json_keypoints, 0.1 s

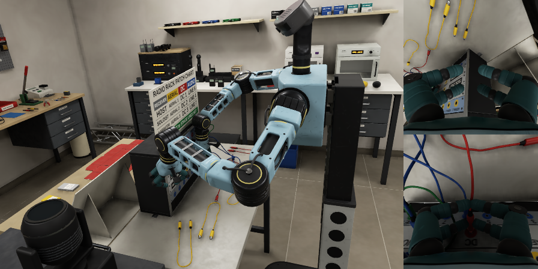R 503 -79 904, 5 0 -100, -1 100 0, 0, tips 19 -6 110, 19 7 109, -19 10 107, -19 -11 108. L 472 316 1037, 26 -29 -92, 74 67 0, 21, tips 19 18 109, 19 -19 109, -19 -19 109, -19 19 109. Base. Camera -21 1137 1607, 36 -85 -38, -93 -36 -8
{"right": {"points": [497.1, -78.3, 1023.7, 502.7, -88.6, 903.9, 502.6, -68.6, 903.8], "thumb": [18.6, -5.9, 109.7], "index": [18.6, 6.7, 109.3], "middle": [-18.6, 10.1, 107.4], "ring": [-18.6, -11.1, 107.5]}, "left": {"points": [440.6, 350.0, 1147.4, 486.8, 329.3, 1036.6, 456.4, 301.8, 1036.7], "thumb": [18.6, 18.4, 109.4], "index": [18.6, -18.8, 109.1], "middle": [-18.6, -18.7, 109.0], "ring": [-18.6, 18.9, 109.0]}, "base": [0.0, 0.0, 0.000]}

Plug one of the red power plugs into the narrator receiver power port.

{"right": {"points": [503.1, -78.4, 1022.3, 509.2, -88.6, 902.5, 509.1, -68.6, 902.4], "thumb": [18.6, 0.2, 105.3], "index": [18.6, -0.3, 104.3], "middle": [-18.6, 6.1, 104.4], "ring": [-18.6, -5.9, 104.1]}, "left": {"points": [440.0, 349.9, 1147.6, 486.2, 329.4, 1036.8, 455.7, 301.6, 1036.9], "index": [18.6, -18.6, 109.0], "middle": [-18.6, -19.3, 109.3], "ring": [-18.6, 18.7, 108.8]}, "base": [0.2, 0.0, 0.000]}
